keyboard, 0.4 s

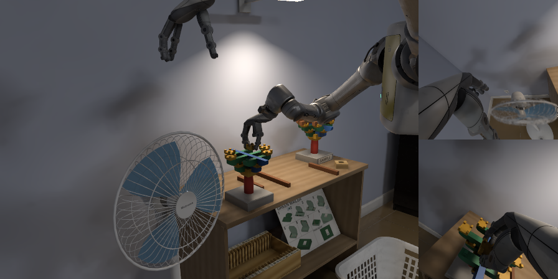R 153 364 1253, -11 99 -4, -59 -3 81, 29, tips 15 27 134, 26 72 135, 7 72 135, -11 47 60. L -44 -1 825, 0 100 0, 94 0 -35, 104, tips 9 10 133, 25 -112 135, 6 -113 135, -11 -113 131. Base. Camera 629, -1 26 97, 100 5 0

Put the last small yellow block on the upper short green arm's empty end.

R> a20 f17 s30 i1 x15 thumb -1 0 0 L> s1
